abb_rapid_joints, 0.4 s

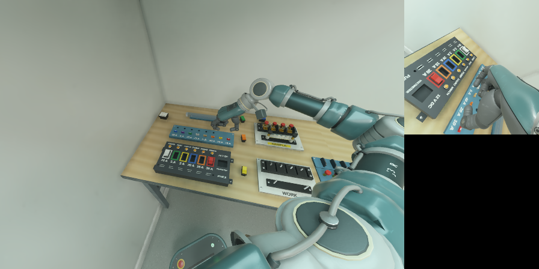R joints 60 83 -62 108 112 -62 -44, 450 -292 170, -1 1 -100, 47 88 1, 27, tips 16 18 107, 16 75 108, 7 44 74, -10 40 66, -22 39 60. Torso joints 690. Base. Camera 123 -38 608, 60 -27 -75, -41 -91 0
MoveAbsJ [60.0,83.3,-61.8,108.0,112.0,-61.6,-44.5], vmax, fine, tool0;
g_MoveTo 26.5;
Set_thumb [16.4,18.0,106.8];
Set_index [16.3,75.2,107.8];
Set_middle [6.5,43.8,74.2];
Set_ring [-9.7,40.3,66.2];
Set_little [-21.6,39.0,59.7];
Set_torso [689.8];
Set_base [0.0,0.0,0.0];

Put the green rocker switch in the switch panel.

MoveAbsJ [57.3,84.3,-63.0,102.0,106.0,-52.6,-34.2], vmax, fine, tool0;
g_MoveTo 26.9;
Set_thumb [16.5,17.8,107.3];
Set_index [16.0,74.8,107.7];
Set_middle [6.5,43.4,73.6];
Set_ring [-9.8,40.3,65.6];
Set_little [-21.4,39.0,59.8];
Set_base [0.0,0.1,0.0];
